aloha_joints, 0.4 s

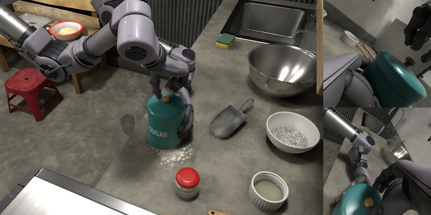R joints 39 -9 91 26 -109 -47, 587 -115 189, -1 0 -100, 42 91 0, 37, tips 15 21 124, 23 73 126, 5 73 125, -11 40 66, -27 38 60. L joints 40 -12 39 76 -65 -14, 586 -112 73, -37 -91 -19, -93 38 0, 96, tips 15 9 124, 26 -107 123, 5 -106 125, -16 -105 122, -39 -100 105. Torso joints 649. Base. Camera 801 -659 650, -29 69 -67, 92 39 0
[0.696, -0.206, 0.682, 1.329, -1.126, -0.246, 1.00, 0.015, 0.009, 0.124, 0.026, -0.107, 0.123, 0.005, -0.106, 0.125, -0.016, -0.105, 0.122, -0.039, -0.100, 0.105, 0.685, -0.157, 1.582, 0.454, -1.900, -0.821, 0.38, 0.015, 0.021, 0.124, 0.023, 0.073, 0.126, 0.005, 0.073, 0.125, -0.011, 0.040, 0.066, -0.027, 0.038, 0.060, 0.649, 0.000, 0.000, 0.000]

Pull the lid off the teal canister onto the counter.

[0.694, -0.207, 0.684, 1.325, -1.125, -0.244, 0.89, 0.017, -0.042, 0.124, 0.025, -0.084, 0.128, 0.005, -0.084, 0.125, -0.016, -0.097, 0.124, -0.040, -0.101, 0.104, 0.669, -0.156, 1.577, 0.451, -1.882, -0.834, 0.39, 0.015, 0.021, 0.124, 0.023, 0.073, 0.126, 0.005, 0.073, 0.125, -0.011, 0.041, 0.066, -0.027, 0.037, 0.060, 0.648, 0.000, 0.000, 0.000]
